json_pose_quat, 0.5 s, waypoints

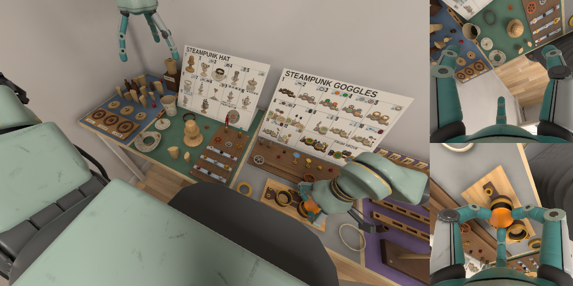R 349 -184 861, 0 0 -100, -47 88 0, 37, tips 0 -27 132, 23 13 132, -23 13 132. L 451 419 1183, 0 0 -100, 0 -100 0, 142, tips 0 82 147, 71 -41 147, -71 -41 147. Base. Head 26 53. Camera 91 34 1386, 53 27 -80, 45 -90 0
{"right": {"position": [0.349, -0.184, 0.861], "rotation": [0.001, -0.241, 0.970, 0.001], "gripper": 0.037, "thumb": [0.000, -0.027, 0.132], "index": [0.023, 0.013, 0.132], "middle": [-0.023, 0.013, 0.132]}, "left": {"position": [0.451, 0.419, 1.183], "rotation": [0.001, 1.000, 0.000, -0.001], "gripper": 0.142, "thumb": [0.000, 0.082, 0.147], "index": [0.071, -0.041, 0.147], "middle": [-0.071, -0.041, 0.147]}, "base": [0.000, 0.000, 0.000], "head": [0.462, 0.930]}

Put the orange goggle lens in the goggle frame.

{"right": {"position": [0.348, -0.184, 0.843], "gripper": 0.022, "thumb": [0.000, -0.022, 0.130], "index": [0.016, 0.009, 0.129], "middle": [-0.016, 0.010, 0.129]}, "left": {"rotation": [0.001, 1.000, 0.000, 0.000]}}
